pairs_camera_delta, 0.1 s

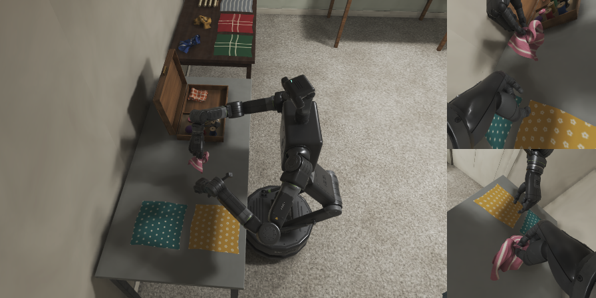R -122 39 1672, 2 62 78, -11 78 -62, 0, tips 16 38 123, 17 53 125, 7 45 63, -10 43 56, -22 42 51. L -91 221 1594, 1 62 78, 66 59 -48, 22, tips 15 -21 125, 15 -72 126, 7 -44 74, -10 -40 66, -21 -39 59. Base. Camera 2336, -2 -62 -78

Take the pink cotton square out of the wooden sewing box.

R: position x=-4 y=+15 z=+11 rotation rx=-0.1 ry=+0.0 rz=+0.0 thumb thumb_x=+2 thumb_y=+25 thumb_z=-11 index index_x=+4 index_y=-25 index_z=-13 middle middle_x=+0 middle_y=+0 middle_z=+1 ring ring_x=+0 ring_y=+0 ring_z=+0 little little_x=+1 little_y=-1 little_z=+1 | L: position x=+0 y=+0 z=+0 grip=-1 thumb thumb_x=+0 thumb_y=+0 thumb_z=+0 index index_x=+0 index_y=+0 index_z=+0 middle middle_x=+0 middle_y=+0 middle_z=+0 ring ring_x=+0 ring_y=+0 ring_z=+0 little little_x=+0 little_y=+0 little_z=+0 | base forward=+0 left=+0 turn_left=+0.0
